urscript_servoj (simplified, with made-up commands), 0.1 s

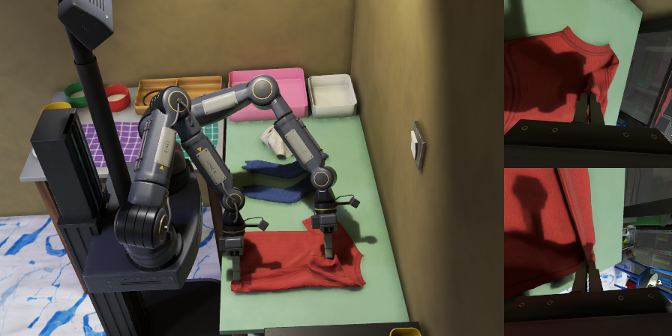R joints -78 84 -51 128 29 29 12, 285 -174 39, 1 -60 -80, 1 -80 60, 3. L joints 1 76 29 72 -14 32 18, 556 -114 43, 2 -65 -76, 1 -76 65, 3. Torso joints 537. Base. Camera 391 -1149 1368, -3 73 -68, 100 -2 -6
right: servoj([-1.3606, 1.4605, -0.8847, 2.2298, 0.5007, 0.5058, 0.2179])
right: rq_move(249)
left: servoj([0.0256, 1.3269, 0.4996, 1.2485, -0.2528, 0.5587, 0.3125])
left: rq_move(248)
set_torso([0.537])
set_base([0.000, 0.000, 0.0000])

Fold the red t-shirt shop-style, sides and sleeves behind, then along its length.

right: servoj([-1.3548, 1.4571, -0.8849, 2.2297, 0.4999, 0.5026, 0.2136])
right: rq_move(251)
left: servoj([0.0269, 1.3286, 0.4996, 1.2484, -0.2530, 0.5573, 0.3112])
left: rq_move(245)
set_base([0.000, 0.000, -0.0003])
